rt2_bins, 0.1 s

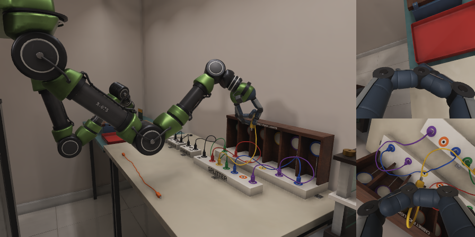R 746 -331 236, 32 -17 -93, -59 74 -33, 0, tips 0 -8 144, 12 -22 97, -12 12 143. L 447 388 176, -9 82 -57, 90 -17 -39, 0, tips 0 11 146, 12 21 97, -12 -25 147. Base. Camera 82 -947 419, 48 86 -19, 87 -49 0

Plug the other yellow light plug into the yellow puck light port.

0 145 132 120 136 116 129 254 128 128 128 128 128 128 128 128 128 128 128 128 128 128 128 255 128 128 128 128 128 128 128 128 128 128 128 128
